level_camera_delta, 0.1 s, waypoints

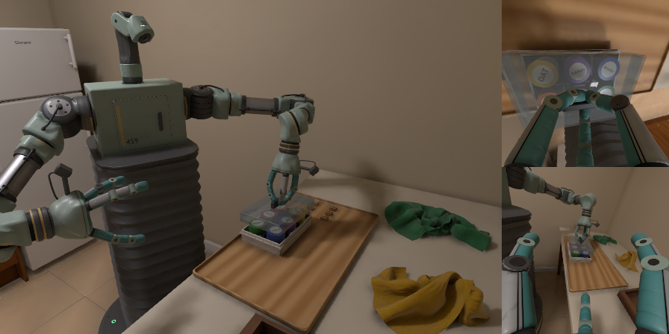R -252 319 599, 78 7 63, 59 27 -76, 142, tips 0 -82 147, 71 41 147, -71 41 147. L 89 460 867, -14 97 -19, -8 -21 -98, 6, tips 0 6 145, 6 -2 145, -17 -11 146. Base. Camera 1384, 0 37 93, 100 1 0

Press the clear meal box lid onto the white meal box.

R500500501500500500500 L500504498502497501517t500478485i473515476m530519478 B500500500
